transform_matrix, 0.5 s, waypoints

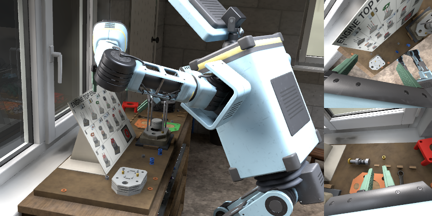R 682 -161 95, 55 46 -70, 65 -76 1, 26. L 439 328 341, -1 0 -100, -51 -86 0, 110. Base. Camera -434 1259 665, 54 -79 -29, -81 -58 7
right matrix: 0.528 0.651 0.546 0.682 0.461 -0.759 0.459 -0.161 0.713 0.009 -0.701 0.095; gripper: 0.026
left matrix: 0.861 -0.509 -0.006 0.439 -0.509 -0.861 -0.001 0.328 -0.005 0.004 -1.000 0.341; gripper: 0.110
base: 0.000 0.000 0.000

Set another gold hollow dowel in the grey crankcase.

right matrix: 0.533 0.641 0.552 0.725 0.455 -0.767 0.452 -0.160 0.713 0.010 -0.701 0.087
left matrix: 0.861 -0.509 -0.007 0.439 -0.509 -0.861 -0.002 0.328 -0.005 0.005 -1.000 0.341
